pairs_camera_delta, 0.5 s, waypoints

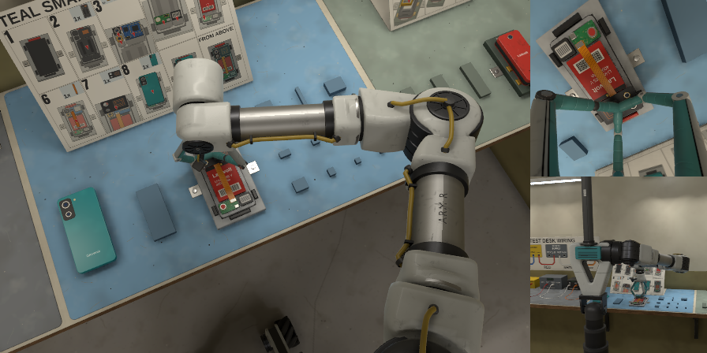R -105 -37 1081, 0 34 94, -81 -56 20, 0, tips 0 -3 163, 4 2 164, -5 1 164. Base. Camera 993, -1 -36 -93

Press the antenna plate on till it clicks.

position x=+2 y=-3 z=-9 rotation rx=-0.7 ry=+0.8 rz=-0.3 grip=+27 thumb thumb_x=+0 thumb_y=+13 thumb_z=-10 index index_x=-20 index_y=-11 index_z=-14 middle middle_x=+21 middle_y=-11 middle_z=-14 | base forward=+0 left=+0 turn_left=+0.0
